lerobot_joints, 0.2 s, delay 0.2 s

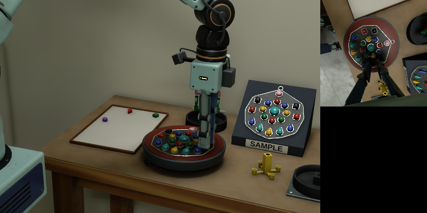R joints 9 46 -32 94 30 49 40, 481 -278 65, -1 0 -100, 100 -6 -1, 19. Torso joints 411. Base. Camera -564 -524 575, 88 30 -38, 33 -94 2
{"j1.pos": 8.8, "j2.pos": 46.2, "j3.pos": -32.4, "j4.pos": 94.1, "j5.pos": 30.4, "j6.pos": 49.4, "j7.pos": 39.6, "grip.pos": 14, "t1.pos": 410.8, "forward.pos": 0.0, "left.pos": 0.0, "turn_left.pos": 0.0}

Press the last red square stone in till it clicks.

{"j1.pos": 8.5, "j2.pos": 45.3, "j3.pos": -32.9, "j4.pos": 94.0, "j5.pos": 29.9, "j6.pos": 50.3, "j7.pos": 40.0, "grip.pos": 14, "t1.pos": 410.8, "forward.pos": -0.1, "left.pos": 0.1, "turn_left.pos": 0.0}
